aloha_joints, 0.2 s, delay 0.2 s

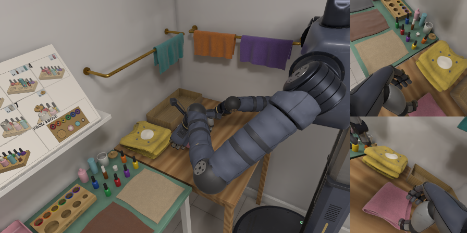R joints 1 10 -32 102 -18 -58 47, 492 -81 74, 18 10 -98, 98 -10 17, 50, tips 15 14 124, 21 79 125, 4 80 125, -13 80 121, -27 82 109. L joints 41 36 -67 107 28 -75 149, 528 92 154, 31 -65 -70, -36 -76 54, 40, tips 15 -19 124, 21 -74 125, 4 -75 126, -12 -75 122, -28 -77 109. Torso joints 850. Base. Camera 95 819 858, 43 -70 -58, -88 -47 -8
[0.710, 0.635, -1.169, 1.861, 0.487, -1.313, 2.595, 0.42, 0.015, -0.019, 0.124, 0.021, -0.074, 0.125, 0.004, -0.075, 0.126, -0.012, -0.075, 0.122, -0.028, -0.077, 0.109, 0.017, 0.181, -0.559, 1.787, -0.317, -1.012, 0.829, 0.52, 0.015, 0.014, 0.124, 0.021, 0.079, 0.125, 0.004, 0.080, 0.125, -0.013, 0.080, 0.121, -0.027, 0.082, 0.109, 0.850, 0.000, 0.000, 0.000]

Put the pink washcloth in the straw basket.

[0.711, 0.636, -1.168, 1.863, 0.488, -1.314, 2.595, 0.42, 0.015, -0.019, 0.124, 0.021, -0.074, 0.125, 0.004, -0.075, 0.126, -0.012, -0.075, 0.122, -0.028, -0.077, 0.109, 0.102, 0.185, -0.725, 1.636, -0.403, -0.991, 1.032, 0.52, 0.015, 0.014, 0.124, 0.021, 0.079, 0.125, 0.004, 0.080, 0.125, -0.013, 0.080, 0.121, -0.027, 0.082, 0.109, 0.849, 0.000, 0.000, 0.000]
